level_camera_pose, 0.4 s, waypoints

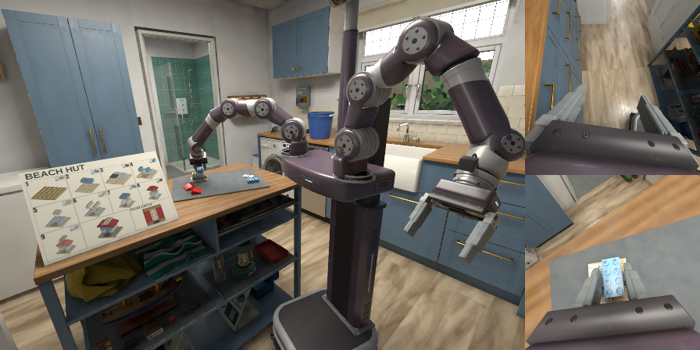R -381 385 1374, -13 76 63, 98 0 20, 41. L 329 282 413, -60 74 -30, -41 3 91, 94. Base. Camera 464, -1 31 95, 100 4 0
R405596593487576563598500520041 L582570353440574470459503591094 B500500500

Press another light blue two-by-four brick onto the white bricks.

R405595594487576563598500520046
